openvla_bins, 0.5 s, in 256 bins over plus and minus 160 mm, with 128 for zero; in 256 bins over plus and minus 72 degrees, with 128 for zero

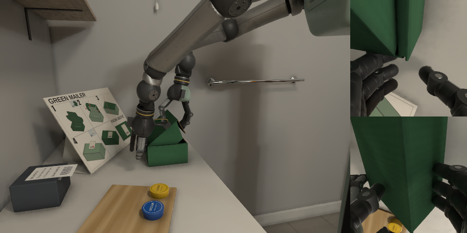R -7 20 845, -19 97 15, 95 15 26, 58, tips 0 -39 145, 23 37 146, 0 37 146, -23 37 147. L -132 126 776, -21 89 41, 17 45 -88, 25, tips 0 22 145, 23 -21 147, 0 -20 147, -23 -21 147. Base. Camera 355, -2 -98 -22

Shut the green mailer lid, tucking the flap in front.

128 151 133 125 125 139 115 128 128 128 128 128 128 128 128 129 128 128 128 128 128 128 128 128 128 51 128 128 128 128 128 127 128 128 128 128 128 128 128 128 128
